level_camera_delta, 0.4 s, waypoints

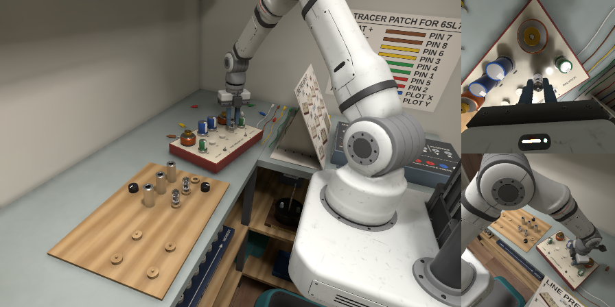R 34 448 965, 0 100 -1, 94 0 34, 20. Base. Camera 537, 3 52 85, 100 -6 0

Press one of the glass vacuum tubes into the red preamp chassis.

R500512500500500500490 B500500500
